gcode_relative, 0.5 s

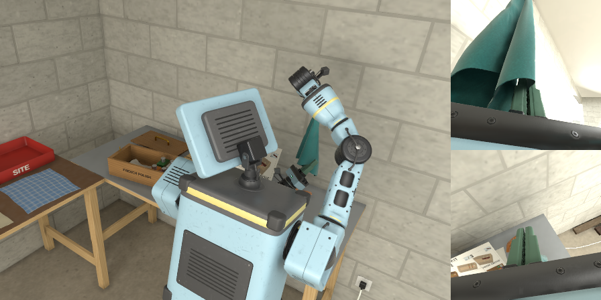R 534 -38 645, 77 -20 -60, -25 -97 0, 2. L 494 -63 406, 45 -48 75, -73 -69 0, 2. Base. Camera -804 -409 1137, 75 45 -48, 54 -84 6

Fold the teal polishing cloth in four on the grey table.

T1 G91 G1 X-1.1 Y-17.4 Z-9.6 A2.4 B4.9 C-4.1 S2.8
T2 G91 G1 X-5.7 Y8.7 Z2.3 A5.6 B4.5 C-1.1 S2.9
